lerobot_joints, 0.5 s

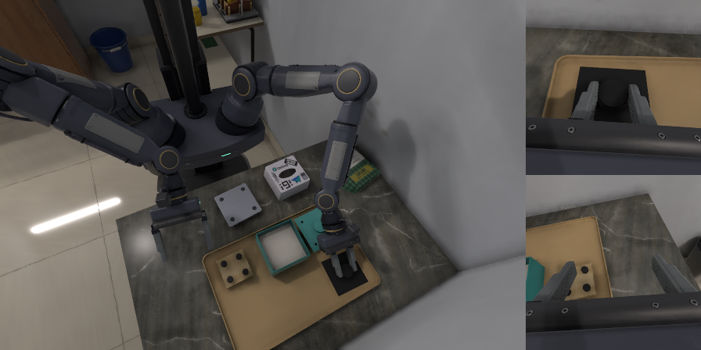R joints 8 31 34 126 57 -51 117, 521 -119 168, 82 -3 -58, -4 -100 0, 99. L joints 28 55 22 93 18 -27 124, 681 289 27, 83 3 -56, 3 -100 0, 38. Torso joints 436. Base. Camera 728 -28 818, -47 21 -86, 33 94 5
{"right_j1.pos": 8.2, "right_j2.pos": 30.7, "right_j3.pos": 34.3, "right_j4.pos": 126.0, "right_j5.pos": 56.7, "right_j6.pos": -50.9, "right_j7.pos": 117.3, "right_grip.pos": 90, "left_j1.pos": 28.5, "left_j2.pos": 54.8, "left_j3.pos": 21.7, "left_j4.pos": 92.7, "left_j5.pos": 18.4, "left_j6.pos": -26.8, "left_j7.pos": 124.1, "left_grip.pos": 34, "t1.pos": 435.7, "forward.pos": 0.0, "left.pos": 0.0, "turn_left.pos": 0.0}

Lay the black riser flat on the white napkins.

{"right_j1.pos": 8.2, "right_j2.pos": 30.6, "right_j3.pos": 34.3, "right_j4.pos": 126.0, "right_j5.pos": 56.7, "right_j6.pos": -50.9, "right_j7.pos": 117.3, "right_grip.pos": 90, "left_j1.pos": 28.1, "left_j2.pos": 53.5, "left_j3.pos": 21.4, "left_j4.pos": 93.2, "left_j5.pos": 19.5, "left_j6.pos": -26.2, "left_j7.pos": 123.8, "left_grip.pos": 20, "t1.pos": 435.7, "forward.pos": 0.1, "left.pos": 0.0, "turn_left.pos": 0.0}
